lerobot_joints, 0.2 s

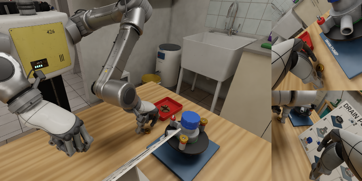R joints 99 74 -105 130 55 -44 70, 600 -178 133, 1 0 -100, 90 43 0, 23, tips 15 24 122, 17 78 124, 7 47 80, -11 44 71. L joints 107 25 -116 96 97 -84 165, 644 95 19, 0 0 -100, -14 -99 0, 19, tips 16 -26 122, 17 -76 123, 7 -47 80, -11 -44 71. Torso joints 631. Base. Camera 899 -278 477, -55 65 -53, 76 65 0
{"right_j1.pos": 98.9, "right_j2.pos": 73.8, "right_j3.pos": -104.8, "right_j4.pos": 130.4, "right_j5.pos": 55.0, "right_j6.pos": -44.4, "right_j7.pos": 69.9, "right_grip.pos": 22, "right_thumb_x.pos": 15.3, "right_thumb_y.pos": 23.7, "right_thumb_z.pos": 122.3, "right_index_x.pos": 16.9, "right_index_y.pos": 77.8, "right_index_z.pos": 123.6, "right_middle_x.pos": 7.0, "right_middle_y.pos": 47.3, "right_middle_z.pos": 79.7, "right_ring_x.pos": -10.6, "right_ring_y.pos": 43.8, "right_ring_z.pos": 71.0, "left_j1.pos": 106.5, "left_j2.pos": 25.5, "left_j3.pos": -116.3, "left_j4.pos": 95.5, "left_j5.pos": 97.2, "left_j6.pos": -84.3, "left_j7.pos": 164.8, "left_grip.pos": 18, "left_thumb_x.pos": 15.7, "left_thumb_y.pos": -26.2, "left_thumb_z.pos": 122.2, "left_index_x.pos": 17.3, "left_index_y.pos": -75.7, "left_index_z.pos": 123.3, "left_middle_x.pos": 6.5, "left_middle_y.pos": -47.0, "left_middle_z.pos": 80.3, "left_ring_x.pos": -10.7, "left_ring_y.pos": -43.5, "left_ring_z.pos": 71.2, "t1.pos": 631.1, "forward.pos": 0.0, "left.pos": 0.0, "turn_left.pos": 0.0}

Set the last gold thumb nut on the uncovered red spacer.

{"right_j1.pos": 98.9, "right_j2.pos": 73.8, "right_j3.pos": -104.8, "right_j4.pos": 130.5, "right_j5.pos": 55.0, "right_j6.pos": -44.4, "right_j7.pos": 69.9, "right_grip.pos": 21, "right_thumb_x.pos": 15.0, "right_thumb_y.pos": 24.1, "right_thumb_z.pos": 122.3, "right_index_x.pos": 16.6, "right_index_y.pos": 77.3, "right_index_z.pos": 123.5, "right_middle_x.pos": 7.0, "right_middle_y.pos": 47.3, "right_middle_z.pos": 79.8, "right_ring_x.pos": -10.6, "right_ring_y.pos": 43.8, "right_ring_z.pos": 70.8, "left_j1.pos": 105.3, "left_j2.pos": 24.8, "left_j3.pos": -116.7, "left_j4.pos": 95.0, "left_j5.pos": 96.3, "left_j6.pos": -83.7, "left_j7.pos": 165.4, "left_grip.pos": 17, "left_thumb_x.pos": 15.6, "left_thumb_y.pos": -26.9, "left_thumb_z.pos": 122.2, "left_index_x.pos": 17.2, "left_index_y.pos": -75.0, "left_index_z.pos": 123.3, "left_middle_x.pos": 6.5, "left_middle_y.pos": -47.0, "left_middle_z.pos": 80.2, "left_ring_x.pos": -10.7, "left_ring_y.pos": -43.0, "left_ring_z.pos": 71.5, "t1.pos": 631.1, "forward.pos": 0.2, "left.pos": 0.1, "turn_left.pos": 0.0}
